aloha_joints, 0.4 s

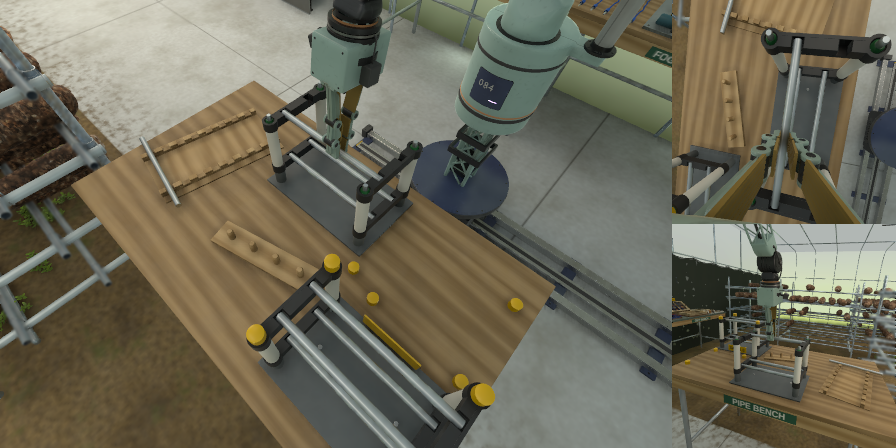R joints 4 36 101 1 35 -95, 846 -61 232, 14 0 -99, -99 0 -14, 14. Torso joints 150. Camera 1248 312 777, -39 -36 -85, -69 72 1
[0.078, 0.624, 1.766, 0.016, 0.610, -1.665, 0.08, 0.150]

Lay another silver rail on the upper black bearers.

[0.075, 0.626, 1.762, 0.003, 0.616, -1.652, 0.19, 0.150]
